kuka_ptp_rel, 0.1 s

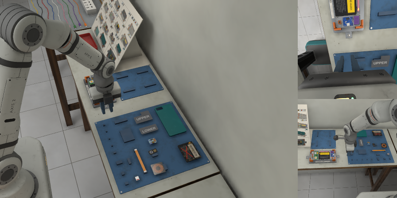R joints -32 24 120 0 36 -60, 439 238 56, -1 0 -100, 100 3 -1, 21. Torso joints 440. Camera 291 -598 965, 26 66 -71, 94 -35 2

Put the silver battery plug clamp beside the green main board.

PTP_REL {A1 2.99, A2 -1.00, A3 1.75, A4 -0.01, A5 -0.77, A6 -2.97}
